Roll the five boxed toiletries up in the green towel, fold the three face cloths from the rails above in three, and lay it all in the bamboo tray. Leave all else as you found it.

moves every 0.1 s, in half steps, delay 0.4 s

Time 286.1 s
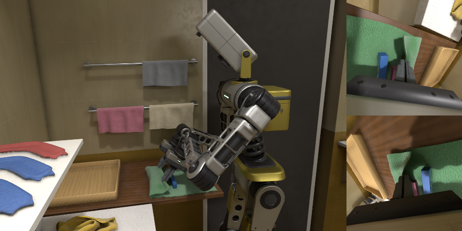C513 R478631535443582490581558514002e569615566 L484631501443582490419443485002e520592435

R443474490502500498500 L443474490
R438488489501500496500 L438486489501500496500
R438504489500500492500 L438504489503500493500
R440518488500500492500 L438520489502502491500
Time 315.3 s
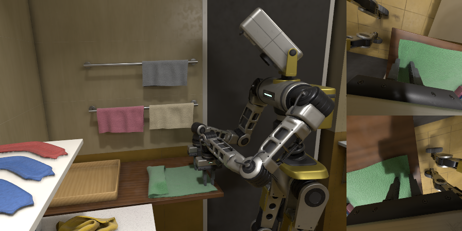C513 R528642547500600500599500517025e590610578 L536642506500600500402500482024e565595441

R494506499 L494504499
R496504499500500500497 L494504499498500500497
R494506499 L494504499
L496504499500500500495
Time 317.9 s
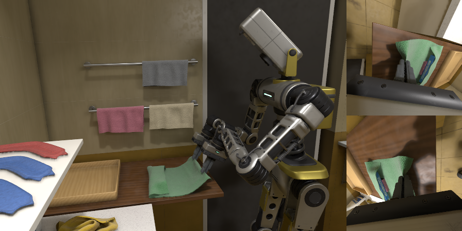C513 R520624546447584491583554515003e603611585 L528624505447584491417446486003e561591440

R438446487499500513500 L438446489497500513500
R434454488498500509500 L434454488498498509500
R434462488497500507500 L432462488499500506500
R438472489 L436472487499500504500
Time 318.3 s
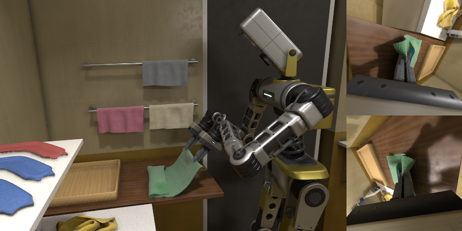C513 R510610544435575489574566513003e594610583 L517609503435575488426434487003e556584440

R445480490 L445478490
R455486491500498502500 L455486491500500502500
R468490493 L468492495
R485496497498500502500 L485496497
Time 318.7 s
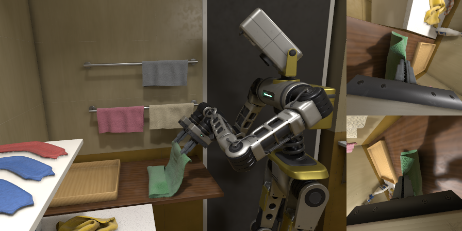C513 R496601541431572488571570512003e581607579 L503601501431572487429430488003e552578439

L496498499
R500500500
hold
R500500500
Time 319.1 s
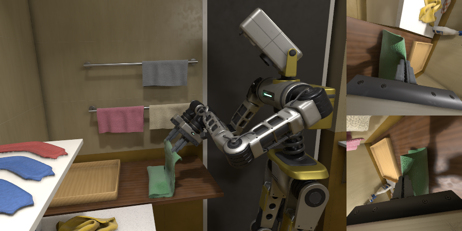C513 R488599540431571488570570513003e575604577 L496599500431571487430430488003e550576439

hold
hold
hold
hold
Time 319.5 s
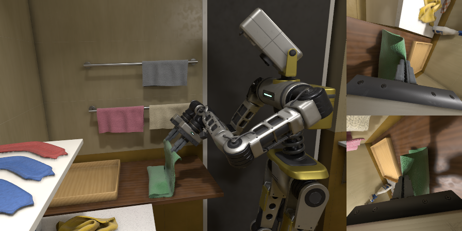C513 R488599540431571488570571512003e575604577 L496599500431571487430430488003e550576438

hold
hold
hold
hold
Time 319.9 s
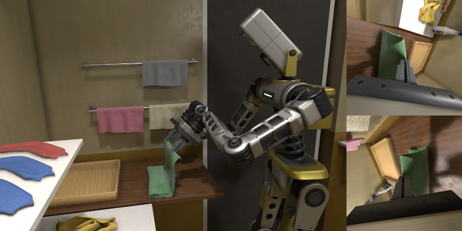C513 R489599540431571488570571512003e575604577 L496599500431571487430430488003e550576438

hold
R491494498 L492496500
R483490496e485494487 L483492498500500502500
R472488494e478490484 L472488494
R464490494e472486486 L463488492
R453494492e468480484 L453494492
R446500489502500500500 L447500491500502500500
R440506488 L440506488
R436514487502500498500 L436514489502500498500
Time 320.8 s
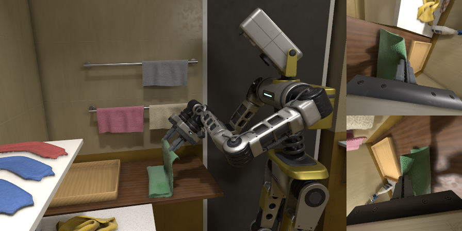C513 R484597539431571488570570512003e571602574 L491597499431571487430429488003e549574439

R436522489 L436522489
R441528490499500496500 L441526490501500496500
R445534492501500496500 L445534490501502496500
R449540491501500496500 L449540491501502496500
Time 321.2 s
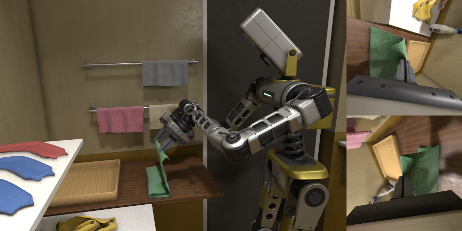C513 R472598537431572488571570513003e563596571 L479598496431571488430430488003e548572440

R455548491501500496500 L455548491501500494500
R459552492501500494500 L460552494503500493500
R466556493500500492500 L464556495503500493500
R470558494502500491500 L470560494502500491500
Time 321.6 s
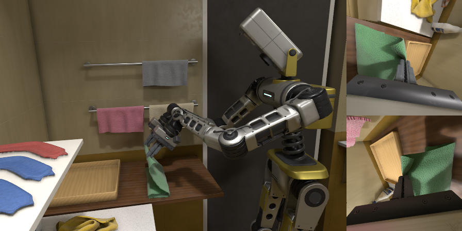C513 R459604535434574489573567513003e556591566 L467604494434574488427433487003e547570445

R479558496502500491500 L479558496500500492500
R485556499500500492500 L485554499500500492500
R494550499501500494500 L494550499502500491500
R498544500503500493500 L498544498503500493500
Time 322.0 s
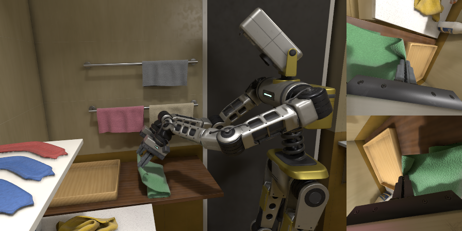C513 R452614533438578489576563514003e553586563 L459614493437577489424436487003e547570451

R500536500503500493500 L500536500501500496500
R502526500 L502528502501500496500
R502518502499500496500 L502518502501500496500
R502512502 L502510500
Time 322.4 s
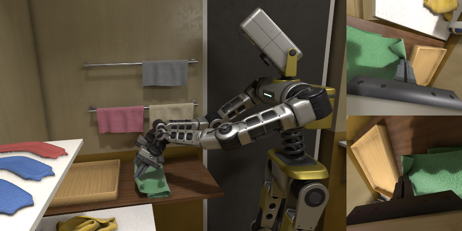C513 R448627533443582490580558515003e549581558 L455627492443582490420442486003e547570461

L500504500500500498500
hold
hold
R500500500502500498500
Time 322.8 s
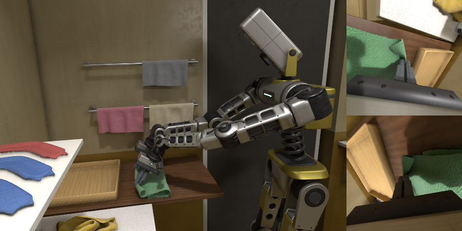C513 R449632533446584490582555515003e548579556 L456632493445583490418444485003e548569465

hold
hold
hold
R502500500500500500510 L502500500500500500510
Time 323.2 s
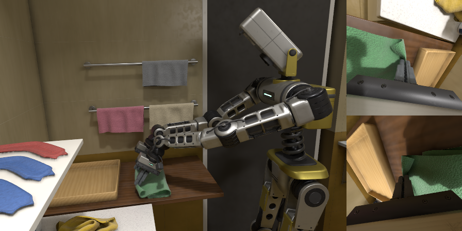C513 R449633533446584490582555515003e548579556 L456633492446583490418445486003e548569466

R502500500500500500509 L502500500500500500509
R502500500 L502500500
R502500500498502500509 L502500500502500498509
R502500500 L502498500
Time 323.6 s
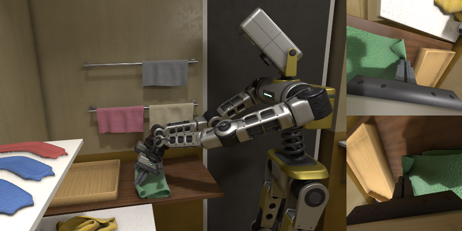C513 R449633533447584491583554515003e547578556 L456633492446583490418445486003e548569466

R502496500498500502511 L500496500500500500511
R500490500 L500492502498500502500
R500486502501500504500 L502484502499500504500
R504474501499500506500 L506472501499500506500
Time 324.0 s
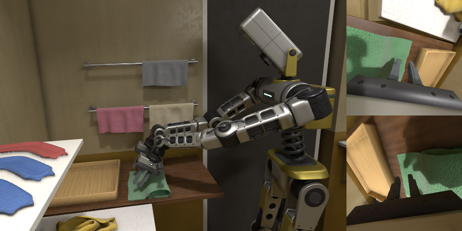C513 R449633533446584491583554514021e548579556 L456633492447584491417446485021e548570465

R513464501498500509504 L510462500500500508504e497508447
R521454504498500511500 L519456504498500511500
R530454506498500511500 L530454506498500511500
R544456507498500509500 L547456508498500509500
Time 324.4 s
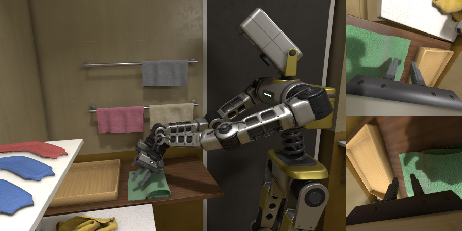C513 R449630533444582490581557514032e549581557 L456630493445583490419444486032e548570463

R559460510498500509500e547548527 L559460510498500509500
R570464513500500508500 L572464513498500509500
R579468516499500506500 L579468514499500506500
R581474517499500504500 L581474515
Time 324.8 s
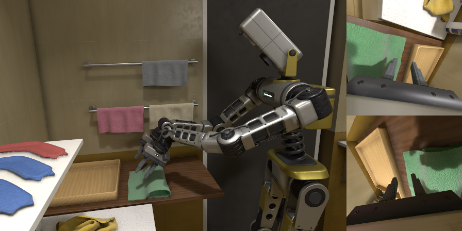C513 R455621534438578489577563513036e555589563 L462620493439578489423438486036e548573451

R581478515 L581478515
R574484512 L577484514498500500500
R568490512 L568490512
R554494511e535518511 L551496509
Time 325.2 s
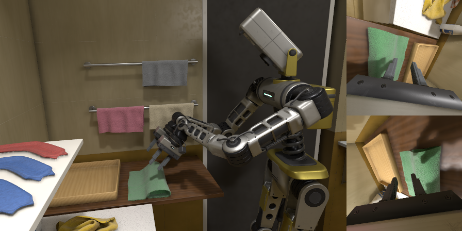C513 R470613536434574489573567513036e566599570 L477613496434575489427433487036e550576441

R536498506 L537496508
R517500502 L519498504
hold
L500502500
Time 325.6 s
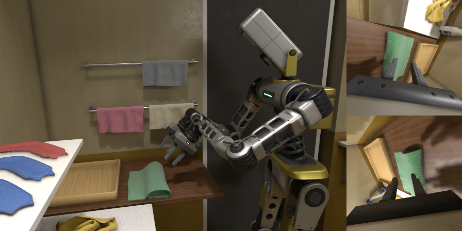C513 R487610539433574489573568513036e578606576 L494609499434574489427433487036e553580438

hold
R500500500
hold
R502500502 L503500495504496499503
R509502502500502500500 L510502488508492498500
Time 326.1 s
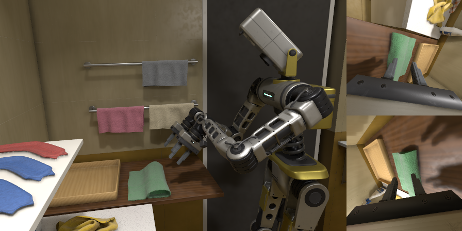C513 R490610540434574489573567513036e580606576 L497609499434574488427433487036e553580438

R515502503 L518504480511486495506e507504484
R519504504500502500500 L525504472515478495500
R524504505500504500503 L527506465519474494507
R528506506 L532508460521470491500
R528504506500504500500 L534506458523468491507
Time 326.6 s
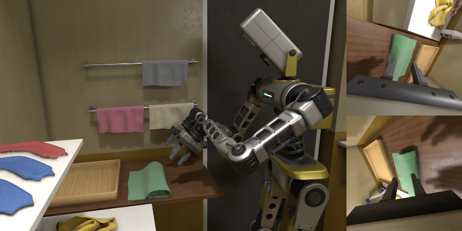C513 R491610540434574489573567512036e580607577 L498610498435575489427434482045e554581437

R528504506500504500500 L534506460523470493500
R528504506500504500503 L534508460521470493506
R528506506500504500500 L534508460521470491500
R528506508500504500500 L532508460523468491507
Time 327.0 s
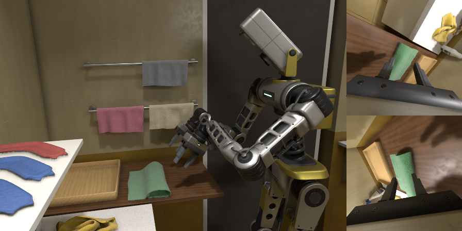C513 R496611541433574490573567511039e584608578 L504611490442581487429443458059e558584432

R528504506500504498500 L534508460523468491500
R528504506500504498503 L534508460523470493507
R528504506500504500500 L535506462523470493500
R530506506500504500500 L532506460521468491507
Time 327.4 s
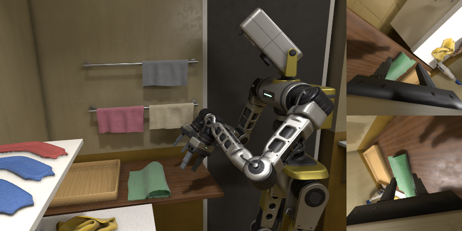C513 R503612543433574493573567508042e591610580 L512612480450586490440458432072e566590424

R528506506500504500500 L533506462521470491500
R528504506500504500503 L533508462523470493507
R528504506500504500500 L535506462523470493500
R528504506500504500500e526504498 L533506462521470491505
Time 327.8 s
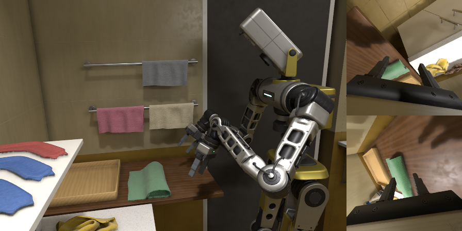C513 R509613544433574494574567505045e596611581 L520614472458590494456474414086e575594418

R524506507500504500500 L528506467519474492500
R519504504 L521504475515480495500
R513502503502502500500 L516502480510484498500
R509502502 L510502488506490499500
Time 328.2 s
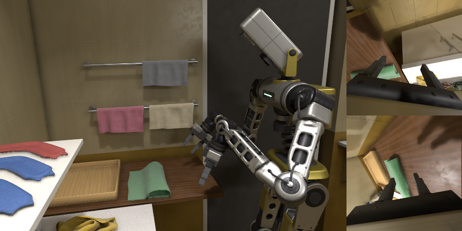C513 R515614545433574496574567503048e602612582 L527615464463593500476491403098e585596412

hold
L500500500500500498503
hold
L500500500500500500500
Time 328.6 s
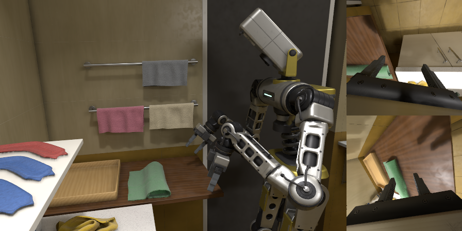C513 R518614546433574498574567502048e605612582 L531615459466594504488500401098e591597408

hold
hold
B501500502
B501500509
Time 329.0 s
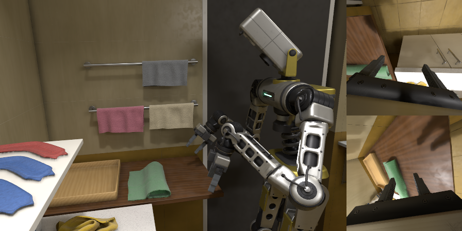C513 R518614546433574498574567503048e605612582 L531615459466594504488500401101e591597409

B500500519
B500500529
L502500500 B500500538
R500500498 B500500546
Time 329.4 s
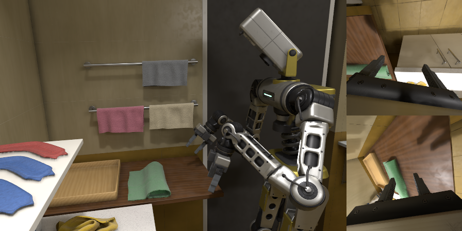C513 R518614545433574497574567503048e604612582 L531615458466594504489500401101e592597408

B500500554
R500500498 L502500498 B500500562
B500500569
B500500573
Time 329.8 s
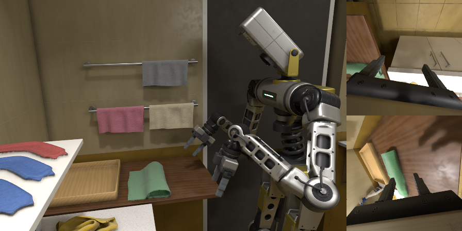C513 R514614533434574490573567511048e596612579 L537616448466594500500500400101e603597405

B500500577
B500500580
B500500582
B500500582
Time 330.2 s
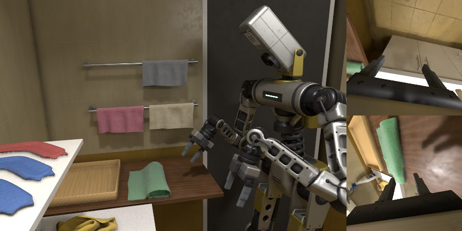C513 R511614513436574479570567524048e586612574 L548616434466594494517500401101e618597403

B500500581
B500500579
B500500575
B500500571
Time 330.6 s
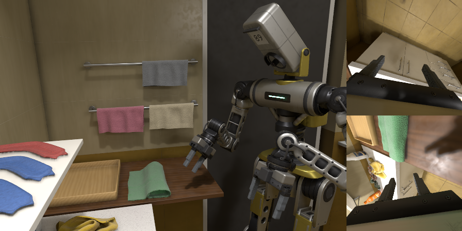C513 R513614486443574464563567540048e571612563 L568616417468594487540500408101e642597404

B500500565
B500500559
B500500551
B500500543
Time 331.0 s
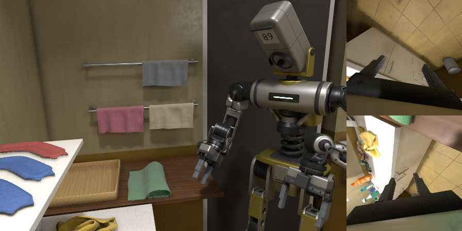C513 R522614458454574451551567554048e557612545 L592616406473594479562500421101e671597413

B500500533
R499500501 L497500500 B500500524
B500500514
R499500501
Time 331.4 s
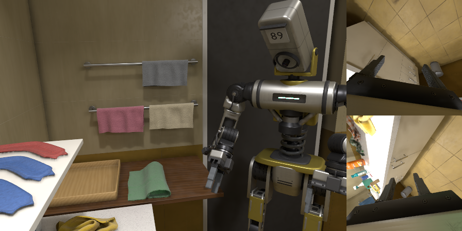C513 R531614442462574445541567562048e552612534 L609616402477594475573500432101e685597421

B506500501
B514500500
B523500500
B532500500
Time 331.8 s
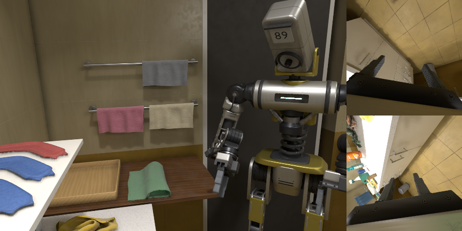C513 R534614438465574443538567564048e551612530 L614616401478594474577500436101e689597424

B540500500
B547500500
B553500500
B559500501
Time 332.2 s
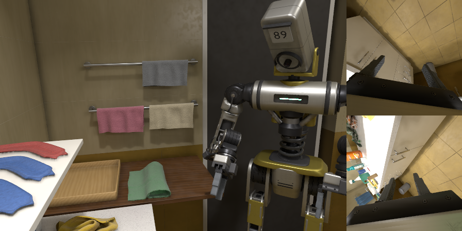C513 R529614431465574443538567563048e546612523 L609615394478594474577500436101e684597416

B563500501
B567500500
R500500500 B569500500
B571500500
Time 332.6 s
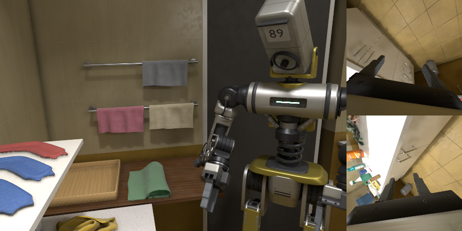C513 R520614415465574443538567564048e538612510 L599615377478594474577500436101e676597403

B571500500
B571500500
B569500501
B566500501
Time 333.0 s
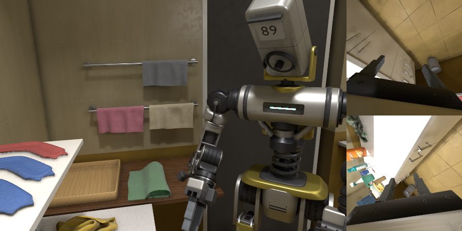C513 R505614390465574443538567564048e523612485 L584616353478594474577500436101e662597379

B561500500
B556500500
B550500500
B544500500
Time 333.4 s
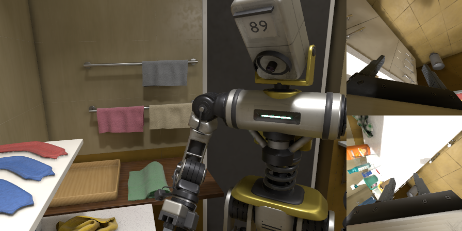C513 R487614361465574443538567564048e504612453 L567616324478594474577500436101e642597347

B536500500
B528500500
B520500500
B511500500
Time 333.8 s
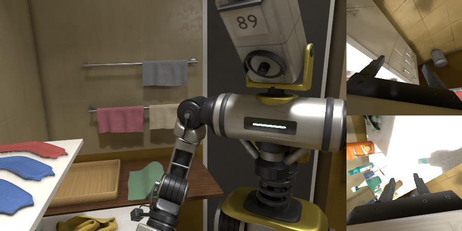C513 R477614344465574443538567564048e495612438 L556616307478594474577500436101e633597332

hold
B500500496
B500500491
B500500486
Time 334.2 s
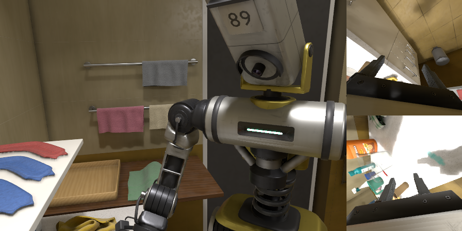C513 R471614334465574443538567564048e488612427 L551616297478594474577500436101e626597321

B500500481
B500500475
R499500501 L499500501 B501500470
R499500501500502500500 B501500466
